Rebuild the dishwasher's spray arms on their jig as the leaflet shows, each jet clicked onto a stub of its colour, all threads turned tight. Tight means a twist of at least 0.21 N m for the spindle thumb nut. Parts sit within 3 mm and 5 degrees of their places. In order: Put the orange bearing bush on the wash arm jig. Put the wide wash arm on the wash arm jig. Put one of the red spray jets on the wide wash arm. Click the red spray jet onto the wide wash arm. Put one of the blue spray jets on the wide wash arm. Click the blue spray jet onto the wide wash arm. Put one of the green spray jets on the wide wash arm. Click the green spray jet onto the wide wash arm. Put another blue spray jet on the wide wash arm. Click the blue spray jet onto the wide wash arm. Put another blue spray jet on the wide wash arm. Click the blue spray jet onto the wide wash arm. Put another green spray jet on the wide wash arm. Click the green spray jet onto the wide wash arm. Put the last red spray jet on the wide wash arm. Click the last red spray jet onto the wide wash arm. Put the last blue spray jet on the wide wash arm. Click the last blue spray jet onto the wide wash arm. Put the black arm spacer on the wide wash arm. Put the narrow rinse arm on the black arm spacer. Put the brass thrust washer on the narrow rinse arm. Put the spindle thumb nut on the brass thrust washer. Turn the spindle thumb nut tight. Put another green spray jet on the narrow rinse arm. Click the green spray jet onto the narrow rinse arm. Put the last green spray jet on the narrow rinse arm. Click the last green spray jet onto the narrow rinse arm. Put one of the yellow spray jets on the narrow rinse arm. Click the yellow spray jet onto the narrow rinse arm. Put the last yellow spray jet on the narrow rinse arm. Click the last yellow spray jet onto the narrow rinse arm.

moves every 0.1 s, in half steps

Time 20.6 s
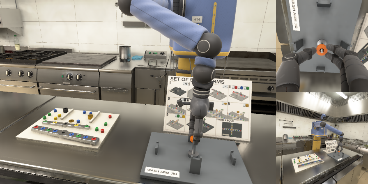C521 R561612421500600500522500598028t500471676i515522678m485521678e494482496

R503548504e513532494
R502546502e517526491
R502538502e515526491
R501532504e509530494
R502522502
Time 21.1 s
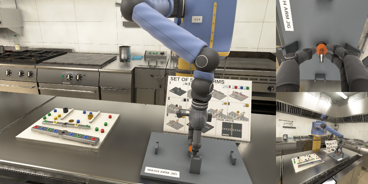C521 R561625422500600500522500598028t500471676i515522678m485521678e497489495

R502516502
R502512502
R502510502
R502504502
hold
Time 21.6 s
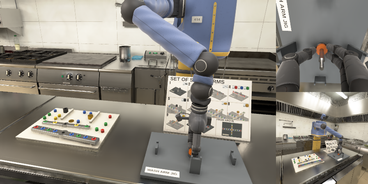C521 R561628421500600500522500598028t500471676i515522678m485521678e497492495

hold
Rt500502499i500498499m500499500
R501496504t500501500i500499500m500499500
Rt500499500i500502500m500502500
R498494502t500497500i500503500m500503500
R490482504t500496500i500504500m500504500
